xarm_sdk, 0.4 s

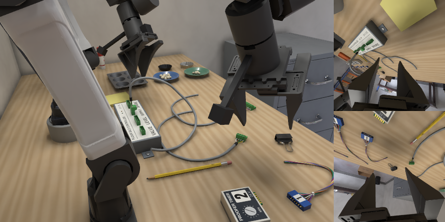R 337 -316 878, 44 11 -89, -59 78 -19, 75. L 209 97 856, 14 -54 -83, 76 60 -26, 47. Camera 59 -631 1103, 27 85 -45, 94 -33 -5
right.set_servo_cartesian([337.2, -315.5, 878.4, -167.7, 24.2, -138.0])
right.set_gripper_position(850)
left.set_servo_cartesian([208.6, 97.3, 855.9, -162.6, 29.1, 136.9])
left.set_gripper_position(533)

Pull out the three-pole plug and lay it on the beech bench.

left.set_servo_cartesian([178.3, 70.3, 856.4, -174.2, 33.3, 106.7])
